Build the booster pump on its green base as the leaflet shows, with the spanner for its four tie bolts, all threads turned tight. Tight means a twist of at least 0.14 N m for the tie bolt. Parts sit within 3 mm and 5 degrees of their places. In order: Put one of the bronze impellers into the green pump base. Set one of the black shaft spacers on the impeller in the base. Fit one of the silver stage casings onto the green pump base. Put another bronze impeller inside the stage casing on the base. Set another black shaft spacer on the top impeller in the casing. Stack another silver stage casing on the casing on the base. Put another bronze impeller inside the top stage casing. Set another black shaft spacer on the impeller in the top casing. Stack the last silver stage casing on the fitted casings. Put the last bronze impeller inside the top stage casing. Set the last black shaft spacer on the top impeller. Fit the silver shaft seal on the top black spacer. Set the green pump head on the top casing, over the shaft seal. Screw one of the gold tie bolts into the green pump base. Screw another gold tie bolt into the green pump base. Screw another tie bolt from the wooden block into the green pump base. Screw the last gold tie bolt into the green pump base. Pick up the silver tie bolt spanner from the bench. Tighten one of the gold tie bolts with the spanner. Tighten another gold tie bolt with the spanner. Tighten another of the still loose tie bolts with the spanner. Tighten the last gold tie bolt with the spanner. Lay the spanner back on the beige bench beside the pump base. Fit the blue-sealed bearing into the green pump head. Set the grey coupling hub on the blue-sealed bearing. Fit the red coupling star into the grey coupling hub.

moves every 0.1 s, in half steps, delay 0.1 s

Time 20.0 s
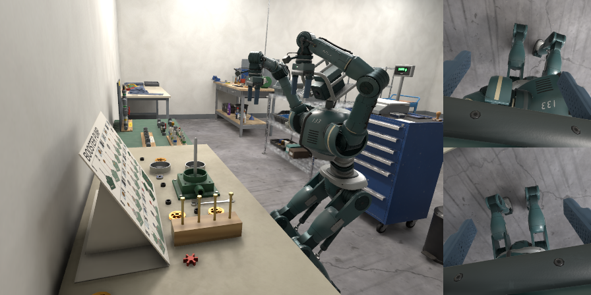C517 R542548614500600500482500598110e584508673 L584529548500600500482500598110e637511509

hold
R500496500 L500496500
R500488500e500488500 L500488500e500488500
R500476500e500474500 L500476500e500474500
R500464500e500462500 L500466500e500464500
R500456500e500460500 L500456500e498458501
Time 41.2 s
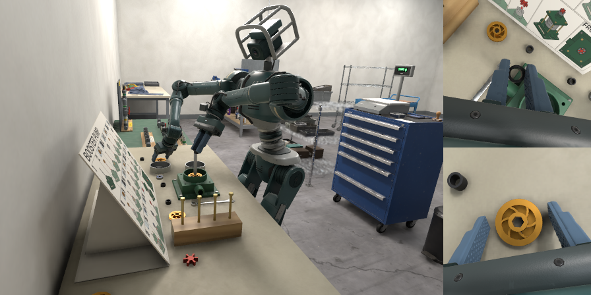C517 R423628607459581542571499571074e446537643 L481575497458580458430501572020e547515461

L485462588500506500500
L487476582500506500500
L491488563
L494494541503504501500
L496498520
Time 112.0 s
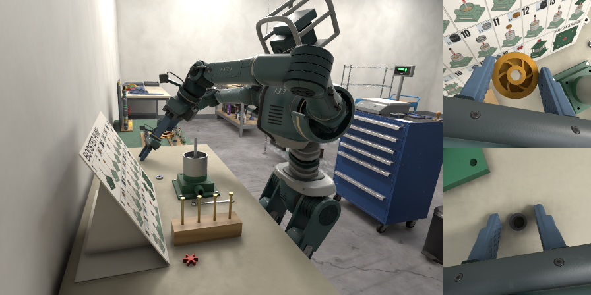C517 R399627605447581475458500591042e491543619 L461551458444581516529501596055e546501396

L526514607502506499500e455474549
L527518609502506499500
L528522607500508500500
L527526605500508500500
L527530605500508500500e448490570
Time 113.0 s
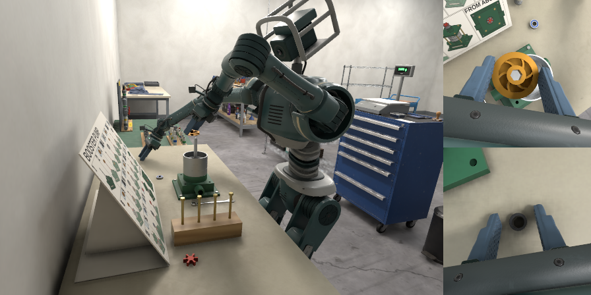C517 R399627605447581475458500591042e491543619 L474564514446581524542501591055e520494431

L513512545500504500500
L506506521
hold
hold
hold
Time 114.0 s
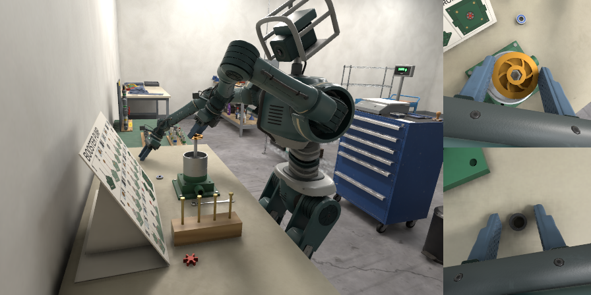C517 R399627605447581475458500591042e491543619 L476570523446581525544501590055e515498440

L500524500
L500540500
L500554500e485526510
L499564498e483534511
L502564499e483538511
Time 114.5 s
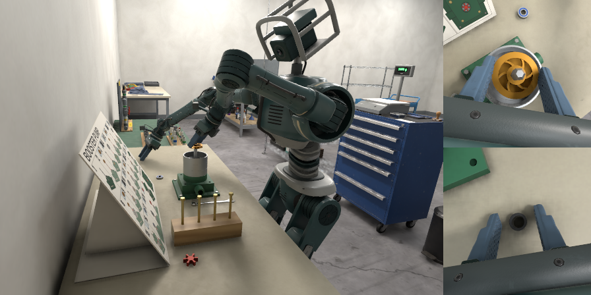C517 R399627605447581475458500591042e491543619 L475581523446581525544501590055e512503442

R500500500 L502552499e487532506
L500536500e492524506
L500524500e495516503
L502516499e496514500
L501510497e498506501
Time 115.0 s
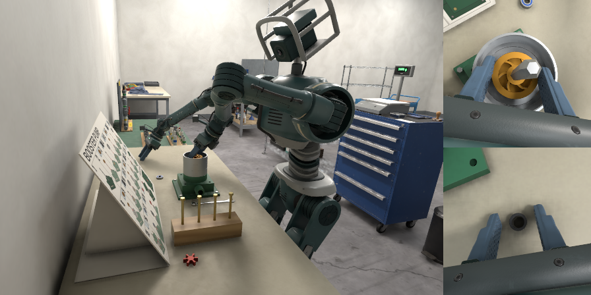C517 R399627605447581475458500591042e491543619 L475593523446581525544501590055e508511444

hold
hold
L500498500500500500500
R500500500500500500460 L500498500500500500510
R500500500500500500460 L500498500500500500507
R500500500500500500460
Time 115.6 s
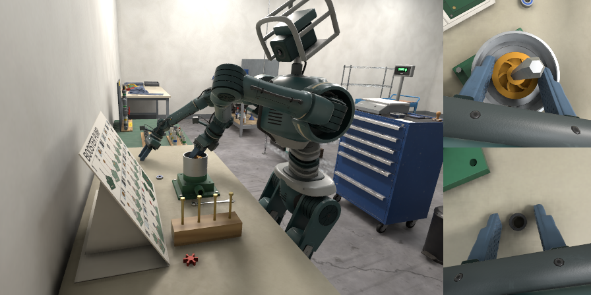C517 R398627605447581475458500591040e491543619 L475593523446580525544501590060e508512444

hold
hold
hold
R500496500 L502498499
R500484500 L509488496
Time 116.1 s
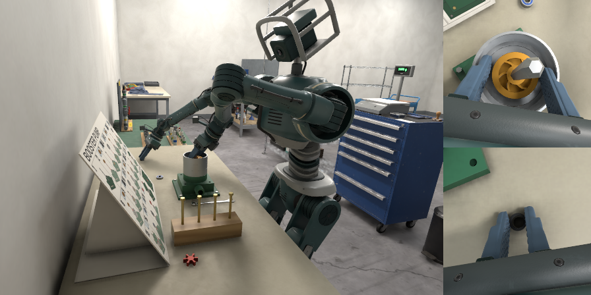C517 R399627605447581475458500591020e491543619 L475593523446580525544501590062e508512444

R504466496500498500500 L519472488
R518448482500492500500 L529454481
R534438465500484500500 L534444470
R549442447500476500500 L524454446e532456444
R562448431499470498500 L510468421e541466424
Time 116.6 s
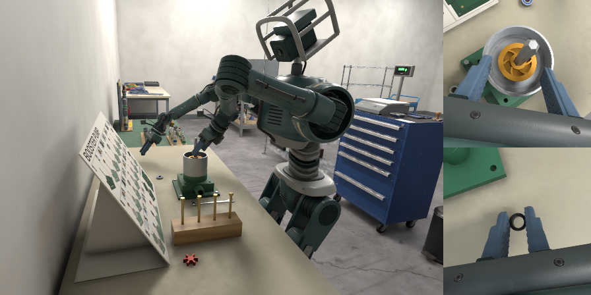C517 R402617601448581472452500588020e495535624 L481584518446580525544501590062e512505439

R567454427499468498500 L496484406e546482413
R568454426500468500500 L486494400e551492408
R569454428500466500500 L483500399e555498413
R569454428499466498500 L483500397e561498416
R567454429499468498500 L484500396e567498424
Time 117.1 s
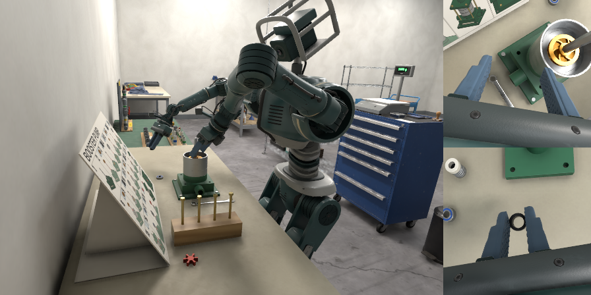C517 R420604581458581458429500571020e505530632 L481580494446580526544501590062e525500416

R569454428500468500500 L484498396
R569454428500466500500 L484498405e566514436
R567454429499466498500 L485498416e560526441
R567454429499468498500 L489500436e545530455
R568454431500468500500 L493500459e530528470
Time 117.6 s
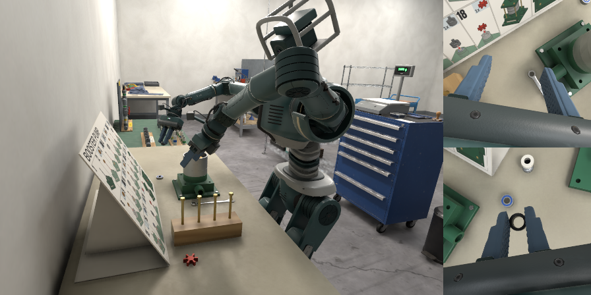C517 R438591562473581448411500546020e510530635 L477579468447581526544501590062e543503397

R568452431498468501500 L497500479e514518484
R569456432499468498500
R568454431499466498500
R570454430499466498500
R570456430500468500500
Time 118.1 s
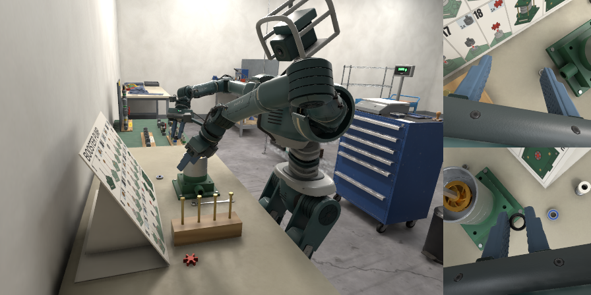C517 R457579543490581442401500517020e508527634 L476579462447581526544501590062e547507393

R569458432500468500500
R566464436497470499500
R562472440499472498500
R547482455500478500500e471476474
R530490470500484500500e481478480
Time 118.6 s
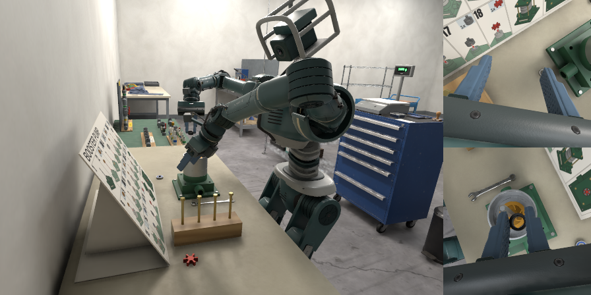C517 R475568526507581441401500489020e499521627 L476580462447581525544501590062e547507393

R513496487
hold
R500500500
R500500500
R500502500
R500510500498500501500
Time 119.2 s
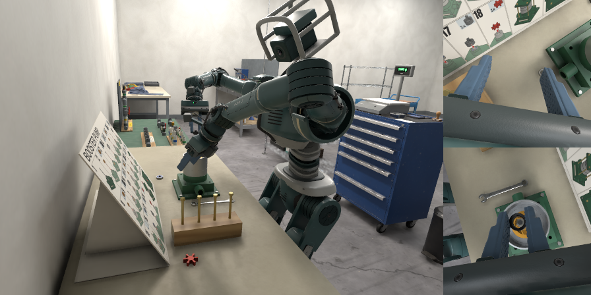C517 R479567522511581442402500482020e497518624 L476579462447581525544501590062e547507393

R500520500
R500522500
R500520500499500498500
R500520500
R500522500
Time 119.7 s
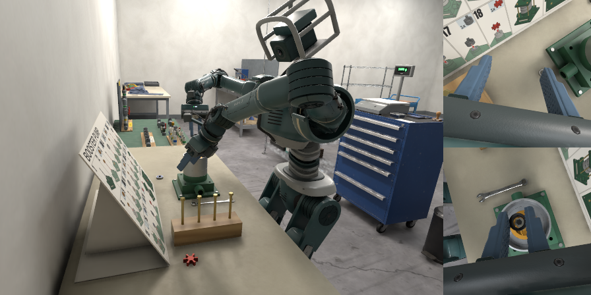C517 R479571522511580441402500482020e497520624 L476579462447581525544501590062e547507393

R500532500
R500542500
R500554500
R500558500
R500548500
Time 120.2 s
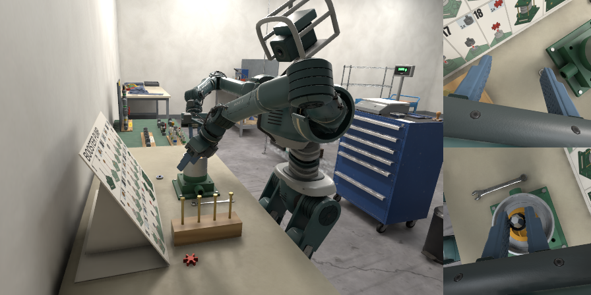C517 R479581522512580441402501482020e495523624 L476579462447581525544501590062e547507393

R501532502
R501522502
R500518500
hold
hold
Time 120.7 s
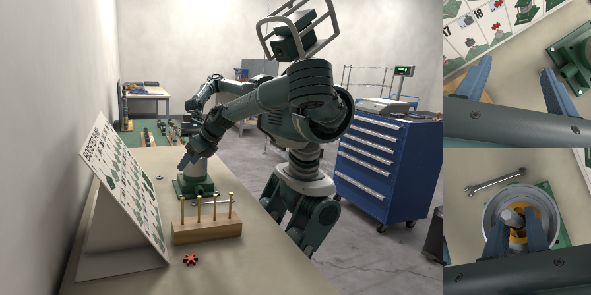C517 R480590522511580441402500482020e494526623 L476579462447581525544501590062e547507393

hold
hold
R500500500500500500528
hold
hold
hold
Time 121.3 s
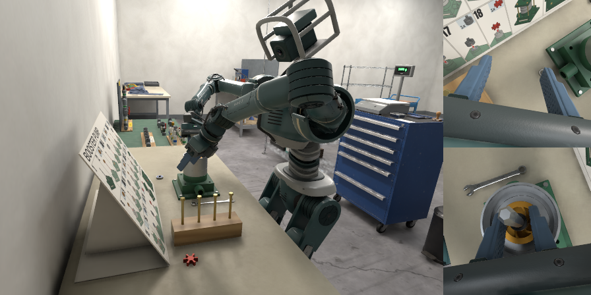C517 R480590522511580441402500482034e494526623 L476579462447581525544501590062e547507393

hold
hold
R499498503
R496486511
R495470521
R491454536
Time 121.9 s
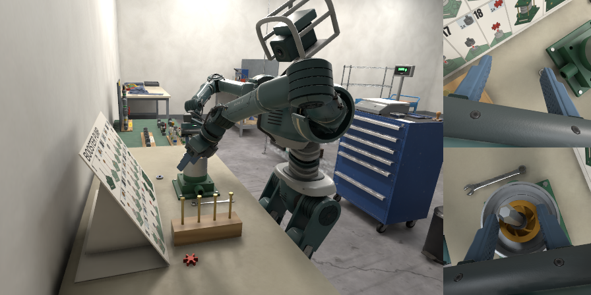C517 R479589523511580441402500482048e495526624 L476580462447581525544501590062e547507393

R478450546503502501500
R450478543507506501500
R421512535509508500500e488490490
R408538526511510499500
R406548522512510501500
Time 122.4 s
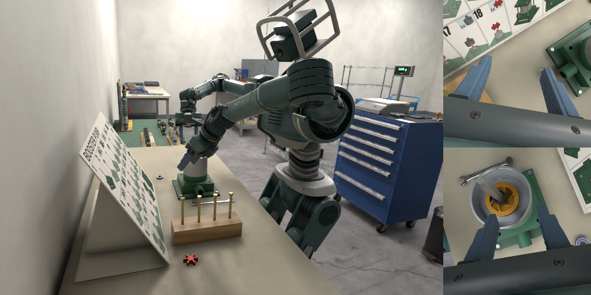C517 R469583533509582444401501485048e500525628 L476579462447581525544501590062e547507393

R408552521514512502500
R405552520514512502500
R404552518513512503500
R405552520512512501500
R405550520512512501500
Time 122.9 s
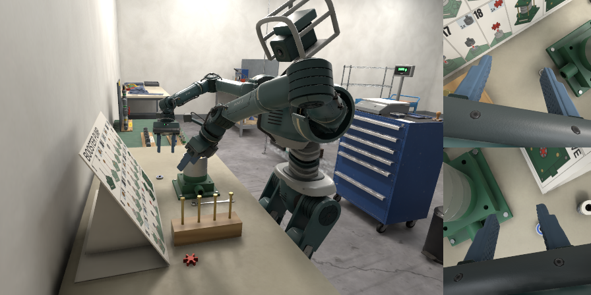C517 R443596539503588453400501496048e488525617 L476580462447581525544501590062e547507393

R405550520513512503500
R410548517513510503500e461516439
R421544517512510501500
R439532512510508502500
R462522508
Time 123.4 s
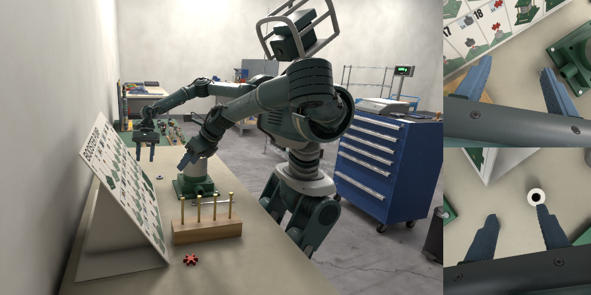C517 R419609544499593463400501506048e478530601 L476579462447581525544501590062e547507393

R479510503501502502500
R494504501501502502500
R500500500
hold
hold
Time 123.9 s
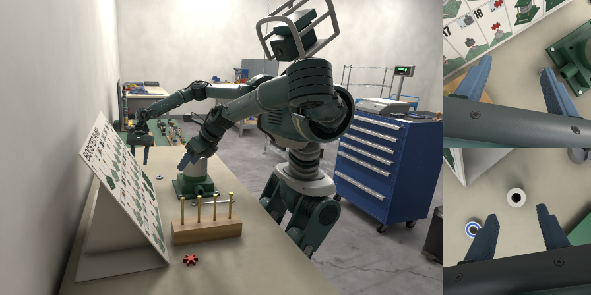C517 R413612545497594466400500508048e476533597 L476580462447581525544501590062e547507393

hold
R499512494
R499524485
R498534479
R497536477500502500500
R499534480
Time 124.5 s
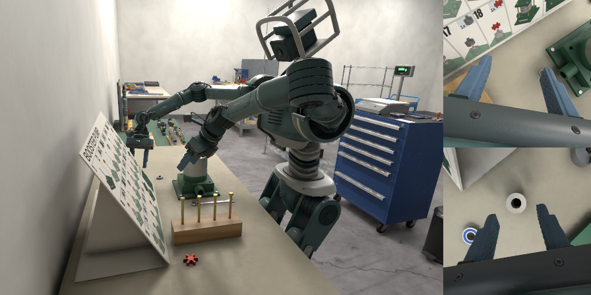C517 R413617543497594466400500508048e475535594 L476580462447581525544501590062e547507393

R500528487
R498522492
R498520492
R500512496
hold
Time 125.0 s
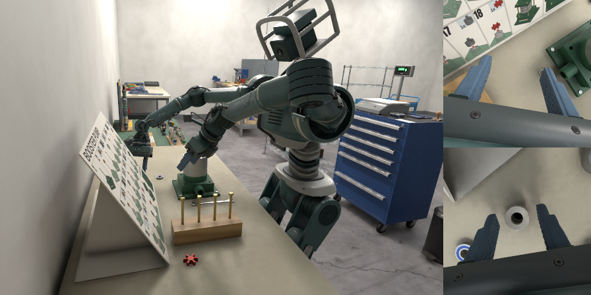C517 R413624539497594466400500509048e473540590 L476579462447581525544501590062e547507393

hold
R500500500
R500500500500500500460
R500500500500500500460
R500500500500500500460
R500500500500500500462
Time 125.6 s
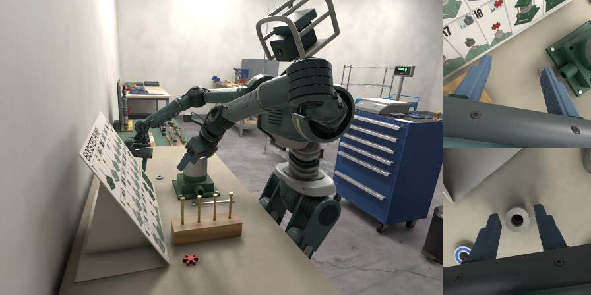C517 R413625539497594466400500509038e473540590 L476580462447581525544501590062e547507393

hold
hold
R500498500
R500482500
R503464501
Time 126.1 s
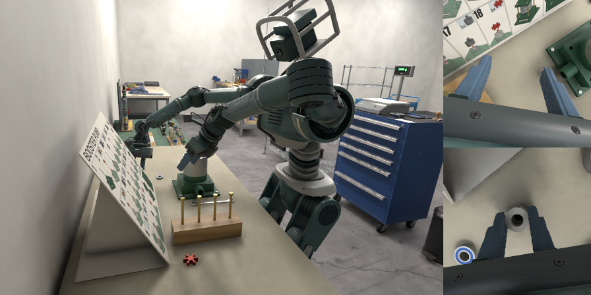C517 R413624539497594466400500509027e473540590 L476580462447581525544501590062e547507393

R516442496500498500500
R536430491500494500500
R556426486500490500500
R570428483499488498500
R576430482501486497500
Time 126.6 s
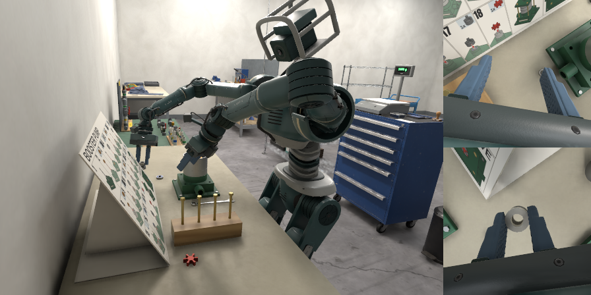C517 R422607537498594466400499504027e476529598 L476580462447581525544501590062e547507393

R578430482501486497500
R578430482500486500500e525458532
R576430482500486500500e525458528
R578430482499486498500
R577432480499488498500
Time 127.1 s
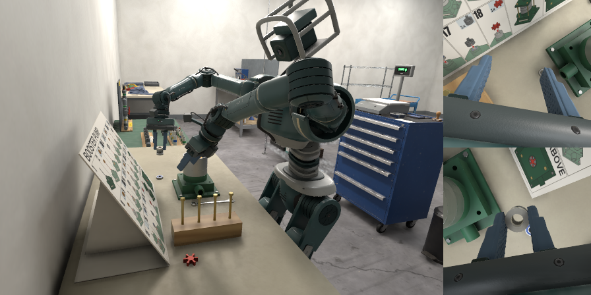C517 R443588532502594466400499491027e483517608 L476579462447581525544501590062e547507393

R575430481499488498500
R576430482502486499500
R578430482502486499500
R577434480499486498500
R578446482499486498500
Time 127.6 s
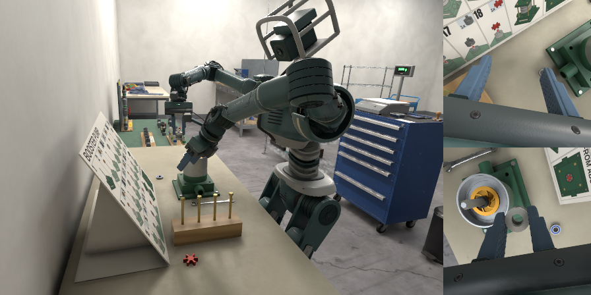C517 R464570526507594466402499479027e488510613 L476580462447581525544501590062e547507393

R574464483499486498500
R558486487500490500500e506484499
R539502489500494500500
R519506493
R505504497499498498500
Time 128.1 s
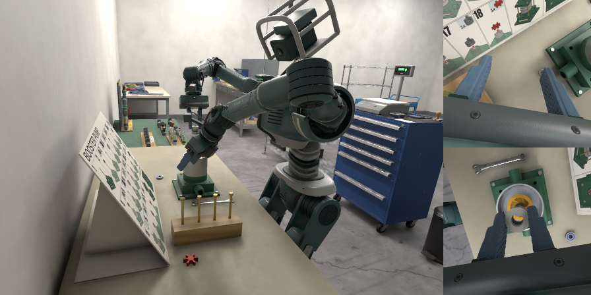C517 R479564523510594467404499471027e491506613 L476579462447581525544501590062e547507393

R500500500
hold
R500502500
R498510501
R499522503
R500524500
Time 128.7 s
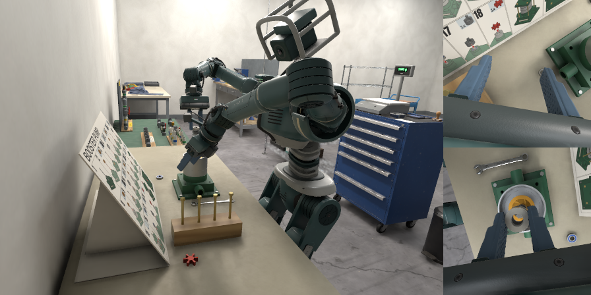C517 R479565523510594466405500470027e490506613 L476580462447581525544501590062e547507393

R500522500
R500524500
R500528500
R500540500
R500552500
